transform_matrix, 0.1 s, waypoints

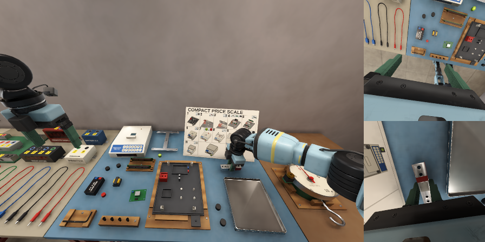R 546 -247 31, 1 0 -100, -100 -7 -1, 24. L 386 392 338, 0 0 -100, 0 -100 0, 110. Base. Camera 119 3 600, 84 3 -55, 3 -100 0
right matrix: 0.075 -0.997 0.007 0.546 -0.997 -0.075 0.004 -0.247 -0.003 -0.007 -1.000 0.031; gripper: 0.024
left matrix: 1.000 -0.002 0.001 0.386 -0.002 -1.000 -0.001 0.392 0.001 0.001 -1.000 0.338; gripper: 0.110
base: 0.000 0.000 0.000

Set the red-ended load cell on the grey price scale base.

right matrix: -0.038 -0.999 -0.002 0.546 -0.999 0.038 0.003 -0.237 -0.003 0.002 -1.000 0.051; gripper: 0.000
left matrix: 1.000 -0.001 0.000 0.385 -0.001 -1.000 0.000 0.393 0.000 0.000 -1.000 0.338
